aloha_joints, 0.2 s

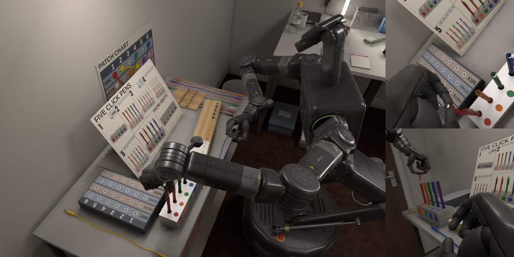R joints 80 34 -98 134 -23 -45 137, 375 112 855, 3 89 -45, 86 20 46, 4, tips 17 33 106, 18 61 108, 6 43 74, -10 40 66, -21 39 60. L joints 131 56 -107 59 115 -81 -32, 591 443 965, -15 6 -99, -81 56 16, 0, tips 18 -36 106, 19 -54 108, 7 -45 65, -10 -41 58, -22 -41 53. Torso joints 147. Base. Camera 442 915 1695, 10 -71 -70, -99 -14 0
[2.280, 0.986, -1.860, 1.025, 2.015, -1.419, -0.552, 0.00, 0.018, -0.036, 0.106, 0.019, -0.054, 0.108, 0.007, -0.045, 0.065, -0.010, -0.041, 0.058, -0.022, -0.041, 0.053, 1.388, 0.592, -1.713, 2.347, -0.408, -0.791, 2.394, 0.04, 0.017, 0.033, 0.106, 0.018, 0.061, 0.108, 0.006, 0.043, 0.074, -0.010, 0.040, 0.066, -0.021, 0.039, 0.060, 0.147, 0.000, 0.000, 0.000]

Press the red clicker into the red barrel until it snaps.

[2.243, 1.015, -1.795, 1.007, 2.085, -1.435, -0.738, 0.01, 0.017, -0.039, 0.104, 0.019, -0.050, 0.106, 0.007, -0.045, 0.064, -0.010, -0.041, 0.058, -0.021, -0.040, 0.053, 1.389, 0.592, -1.713, 2.347, -0.407, -0.791, 2.393, 0.04, 0.018, 0.033, 0.107, 0.018, 0.061, 0.108, 0.006, 0.044, 0.074, -0.010, 0.040, 0.066, -0.021, 0.039, 0.060, 0.147, 0.000, 0.000, 0.000]
